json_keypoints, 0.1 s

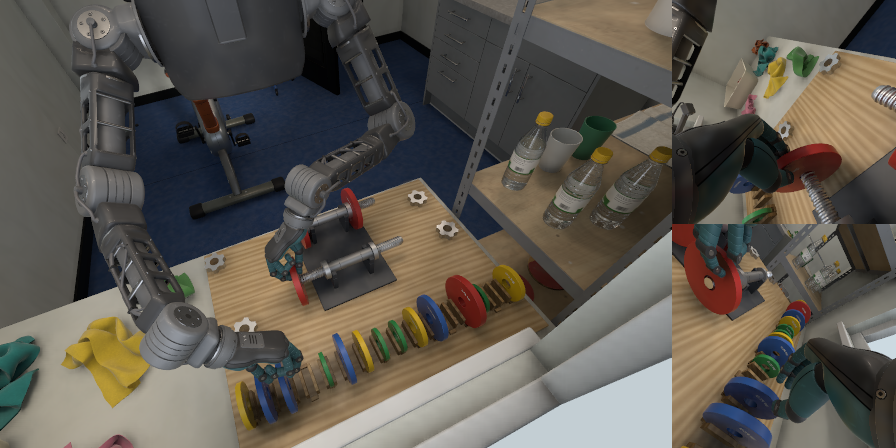R 677 -101 143, 34 3 -94, -8 100 1, 24, tips 15 27 124, 23 67 126, 6 66 125, -10 40 66. L 464 -21 133, 33 12 -94, -8 99 10, 9, tips 14 -35 124, 24 -59 125, 7 -60 125, -10 -43 56. Base. Camera 888 -11 788, -62 16 -77, 32 94 -7
{"right": {"points": [636.8, -104.6, 256.1, 679.1, -122.6, 143.1, 675.5, -78.7, 143.3], "thumb": [14.7, 27.3, 124.1], "index": [23.4, 66.5, 125.6], "middle": [6.3, 66.2, 125.4], "ring": [-10.1, 40.4, 66.1]}, "left": {"points": [424.5, -35.2, 245.6, 462.6, -6.0, 134.6, 464.8, -35.1, 131.6], "thumb": [13.9, -34.9, 124.3], "index": [24.0, -58.6, 125.4], "middle": [6.9, -59.9, 125.1], "ring": [-9.8, -43.0, 55.6]}, "base": [0.0, 0.0, 0.000]}

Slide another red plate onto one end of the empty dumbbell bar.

{"right": {"points": [638.0, -105.2, 257.0, 680.4, -123.4, 144.0, 676.8, -79.4, 144.2], "thumb": [14.5, 27.0, 124.2], "index": [23.4, 66.7, 125.7], "middle": [6.3, 66.4, 125.5], "ring": [-10.1, 40.4, 65.6]}, "left": {"points": [425.1, -32.3, 245.8, 462.8, 4.2, 137.5, 464.3, -15.3, 133.3], "thumb": [14.7, -59.6, 113.8], "index": [20.9, -44.3, 119.4], "middle": [5.8, -49.5, 120.6], "ring": [-9.8, -42.6, 55.9]}, "base": [0.1, 0.1, 0.000]}
